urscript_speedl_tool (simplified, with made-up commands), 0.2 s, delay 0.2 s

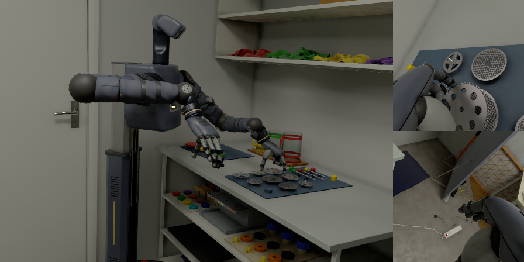R 50 325 1251, 0 100 0, 68 0 -73, 96, tips 15 -12 123, 21 106 124, 4 106 125, -13 107 122, -28 104 102. L 377 500 1795, 1 100 0, -95 1 30, 61, tips 15 7 124, 15 -95 125, 6 -44 69, -10 -41 61, -22 -41 55. Base. Camera 565, 1 19 98, 100 -5 0

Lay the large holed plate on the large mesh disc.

right: speedl(in_tool([0.000, 0.000, 0.000, 0.00, 0.00, 0.00]), a=5)
right: rq_move(0)
right: set_thumb([0.000, 0.000, 0.000])
right: set_index([0.000, 0.000, 0.000])
right: set_middle([0.000, 0.000, 0.000])
right: set_ring([0.000, 0.000, 0.000])
right: set_little([0.000, 0.000, 0.000])
left: speedl(in_tool([0.002, -0.002, 0.052, 0.00, 0.00, 0.00]), a=5)
left: rq_move(132)
left: set_thumb([0.000, 0.000, 0.000])
left: set_index([0.000, 0.000, 0.000])
left: set_middle([0.000, 0.000, 0.000])
left: set_ring([0.000, 0.000, 0.000])
left: set_little([0.000, 0.000, 0.000])
set_base([0.000, 0.000, 0.00])
